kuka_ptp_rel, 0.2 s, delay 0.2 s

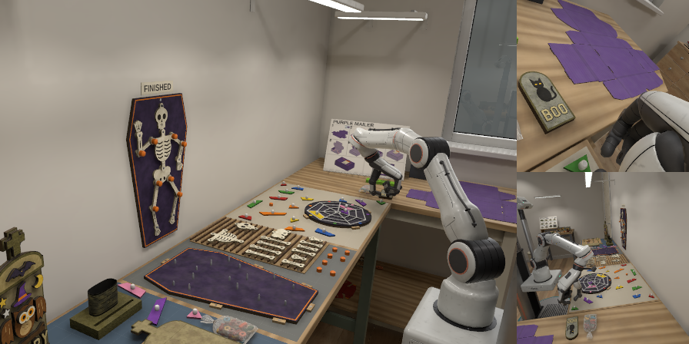R joints 39 40 61 -70 107 75, 490 -519 34, 1 -1 -100, -80 -60 0, 7, tips 24 46 155, 25 88 157, 9 62 105, -14 57 94, -30 56 84. Torso joints 306. Base. Camera -27 1282 641, 52 -81 -28, -83 -56 5

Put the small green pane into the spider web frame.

PTP_REL {A1 0.07, A2 0.93, A3 -0.59, A4 0.26, A5 -0.78, A6 0.09}
GRIP(7.0)
